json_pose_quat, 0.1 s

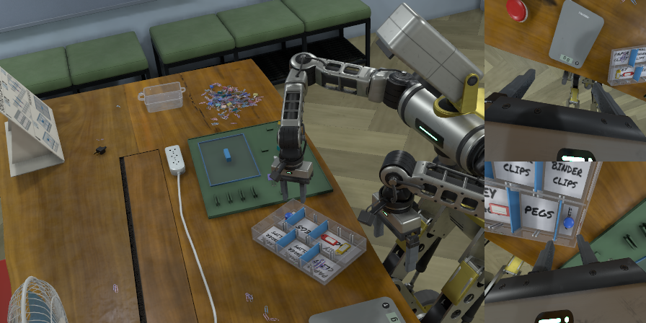R 407 -215 76, 0 1 -100, 72 -69 0, 43. L 397 282 280, 0 0 -100, 0 -100 0, 110. Base. Camera 979 1120 1238, -25 -78 -57, -92 37 -10
{"right": {"position": [0.407, -0.215, 0.076], "rotation": [0.003, -0.920, -0.392, -0.001], "gripper": 0.043}, "left": {"position": [0.397, 0.282, 0.280], "rotation": [0.001, 1.000, 0.000, 0.000], "gripper": 0.110}, "base": [0.000, 0.000, 0.000]}

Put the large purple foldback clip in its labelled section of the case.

{"right": {"position": [0.403, -0.270, 0.074], "rotation": [0.003, -0.896, -0.444, -0.001]}, "left": {"position": [0.398, 0.281, 0.280]}}
